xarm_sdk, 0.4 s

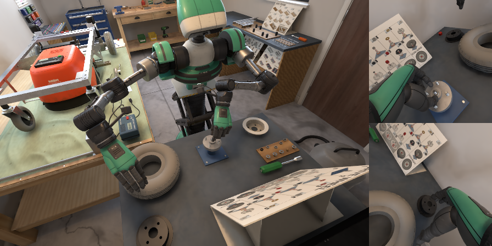R 599 -459 190, 0 0 -100, 89 46 0, 96, tips 15 -10 124, 21 99 126, 4 104 126, -12 104 122, -28 102 103. L 496 -119 120, -3 -22 -97, -95 32 -4, 12, tips 14 -28 125, 15 -66 126, 6 -44 74, -10 -40 66, -22 -39 60. Base. Camera 950 -368 690, -70 19 -69, 33 94 -7
right.set_servo_cartesian([598.7, -459.4, 190.3, -179.9, -0.1, 117.7])
right.set_gripper_position(849)
right.move_thumb(14.8, -9.6, 123.8)
right.move_index(20.5, 99.0, 126.2)
right.move_middle(4.1, 103.6, 125.6)
right.move_ring(-12.4, 103.9, 122.0)
right.move_little(-28.1, 102.4, 103.4)
left.set_servo_cartesian([495.9, -119.3, 119.5, -177.4, -12.6, -109.2])
left.set_gripper_position(108)
left.move_thumb(14.4, -27.7, 124.6)
left.move_index(15.4, -65.6, 125.5)
left.move_middle(6.3, -44.1, 73.8)
left.move_ring(-9.7, -40.3, 65.6)
left.move_little(-21.7, -39.0, 59.5)
base.move(0.0, 0.0, 0.0)

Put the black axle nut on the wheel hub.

right.set_gripper_position(850)
right.move_thumb(15.3, -10.1, 123.4)
right.move_index(20.7, 103.3, 124.7)
right.move_middle(4.2, 103.7, 125.5)
right.move_ring(-12.4, 104.0, 122.0)
right.move_little(-28.0, 102.5, 103.4)
left.set_servo_cartesian([495.8, -119.6, 133.2, -177.3, -12.6, -109.2])
left.set_gripper_position(112)
left.move_thumb(14.5, -28.1, 124.6)
left.move_index(14.4, -66.2, 125.5)
left.move_middle(6.2, -44.0, 73.9)
left.move_little(-21.5, -39.0, 59.6)
